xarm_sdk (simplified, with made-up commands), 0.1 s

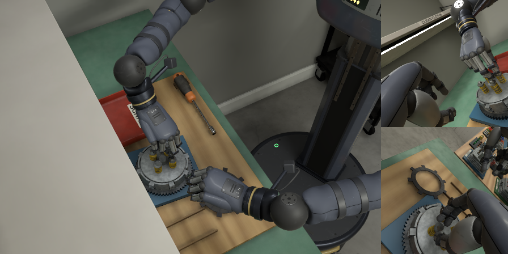R 537 -246 116, 0 -1 -100, 21 98 -1, 17, tips 15 31 124, 23 62 125, 6 63 125, -10 41 65, -22 40 57. L 611 -91 181, 15 -60 -79, -19 76 -62, 13, tips 15 -27 124, 15 -66 125, 7 -43 74, -10 -40 66, -21 -39 60. Base. Camera 999 203 1117, -44 -36 -82, -63 78 0
right.set_servo_cartesian([537.1, -245.9, 116.0, -179.6, -0.2, 167.8])
right.set_gripper_position(146)
right.move_thumb(15.0, 30.9, 124.2)
right.move_index(23.4, 62.3, 125.0)
right.move_middle(5.9, 62.7, 125.2)
right.move_ring(-9.6, 40.7, 64.8)
right.move_little(-21.7, 39.6, 56.7)
left.set_servo_cartesian([611.3, -91.1, 180.9, -142.0, -0.1, -166.1])
left.set_gripper_position(111)
left.move_thumb(14.7, -27.2, 124.0)
left.move_index(15.2, -66.2, 125.0)
left.move_middle(6.6, -43.4, 74.0)
left.move_ring(-9.6, -40.5, 66.1)
left.move_little(-21.4, -38.9, 59.7)
base.move(0.0, 0.0, 0.0)

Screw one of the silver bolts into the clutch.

right.set_servo_cartesian([537.8, -245.1, 115.8, -180.0, 0.1, 193.6])
right.set_gripper_position(71)
right.move_thumb(15.0, 35.5, 124.2)
right.move_index(23.4, 58.2, 124.9)
right.move_middle(5.9, 57.7, 125.2)
right.move_ring(-9.6, 40.5, 66.4)
right.move_little(-21.3, 39.2, 58.7)
left.set_servo_cartesian([611.6, -90.9, 180.9, -142.0, -0.1, -166.1])
left.set_gripper_position(112)
left.move_thumb(14.9, -27.2, 124.0)
left.move_index(15.1, -66.4, 125.0)
left.move_middle(6.5, -43.3, 73.6)
left.move_ring(-9.6, -40.3, 65.8)
left.move_little(-21.2, -39.0, 59.8)
base.move(0.2, -0.1, 0.0)
